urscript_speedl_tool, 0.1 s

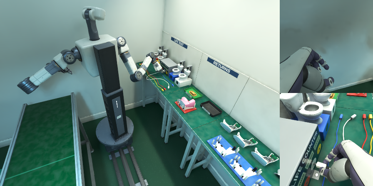R 235 850 1451, 44 80 40, 35 26 -90, 1, tips 17 35 124, 16 58 125, 6 45 63, -10 43 56, -22 42 51. L -731 769 1312, 51 82 26, 45 0 -89, 12, tips 15 -28 124, 15 -65 125, 6 -44 74, -10 -40 66, -22 -39 59. Base. Camera 894, -1 63 78, 100 2 0

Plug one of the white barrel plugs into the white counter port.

speedl(in_tool([0.011, -0.002, 0.007, -0.08, -0.01, 0.08]), a=5) # right
rq_move(255) # right
set_thumb([0.000, 0.000, 0.000]) # right
set_index([0.000, 0.000, 0.000]) # right
set_middle([0.000, 0.000, 0.000]) # right
set_ring([0.000, 0.000, 0.000]) # right
set_little([0.000, 0.000, 0.000]) # right
speedl(in_tool([0.000, 0.000, 0.000, 0.00, 0.00, 0.00]), a=5) # left
rq_move(224) # left
set_thumb([0.000, 0.000, 0.000]) # left
set_index([0.000, 0.000, 0.000]) # left
set_middle([0.000, 0.000, 0.000]) # left
set_ring([0.000, 0.000, 0.000]) # left
set_little([0.000, 0.000, 0.000]) # left
set_base([0.000, 0.000, 0.00])
